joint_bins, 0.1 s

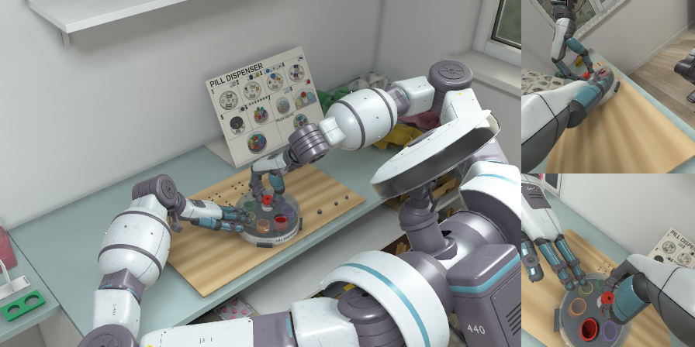R joints 140 43 -101 126 60 -75 83, 674 -46 107, -1 2 -100, 99 11 -1, 23, tips 22 36 153, 34 79 155, 9 80 155. L joints 107 54 -68 105 110 -71 -51, 683 155 52, 1 -5 -100, 10 99 -5, 35, tips 72 -128 92, 37 -177 119, 6 -190 126. Torso joints 274. Base. Camera -297 808 1147, 61 -52 -59, -65 -76 0

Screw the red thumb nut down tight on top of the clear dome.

127 118 129 123 136 104 165 17 128 128 128 128 128 128 128 128 128 128 128 128 128 128 128 128 43 128 128 128 128 128 128 128 128 128 128 128 128 128
